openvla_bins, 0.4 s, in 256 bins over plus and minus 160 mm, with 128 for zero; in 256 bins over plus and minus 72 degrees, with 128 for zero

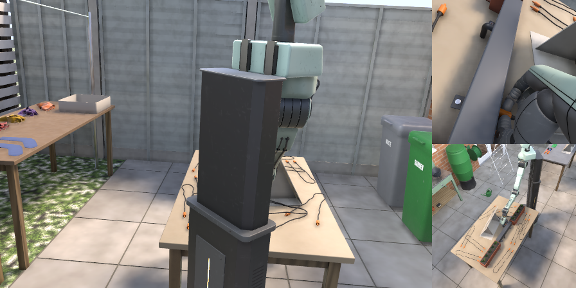R 128 249 1848, -22 97 2, 29 4 96, 0, tips 20 42 128, 24 69 131, 8 54 76, -13 52 67. Base. Camera 803, 5 -95 -30

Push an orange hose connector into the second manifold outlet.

121 128 128 127 129 128 0 127 128 127 128 128 128 128 128 128 128 128 128 128 128 128
